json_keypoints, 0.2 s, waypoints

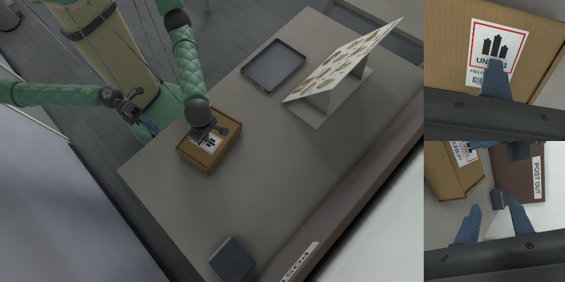R 495 -250 167, 98 3 -21, 21 0 98, 40. L 659 -159 105, 0 0 -100, 2 -100 0, 0. Base. Camera 941 -374 929, -29 25 -93, 80 59 -9
{"right": {"points": [377.6, -253.4, 192.6, 488.5, -250.1, 137.9, 501.2, -250.0, 196.7]}, "left": {"points": [659.0, -159.0, 225.1, 659.4, -169.1, 105.1, 659.1, -149.1, 105.1]}, "base": [0.0, 0.0, 0.000]}

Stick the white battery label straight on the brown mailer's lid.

{"right": {"points": [369.6, -262.9, 198.2, 480.7, -260.0, 143.8, 493.2, -259.9, 202.7]}, "left": {"points": [651.2, -158.9, 214.0, 651.3, -169.0, 94.1, 651.0, -149.0, 94.0]}}
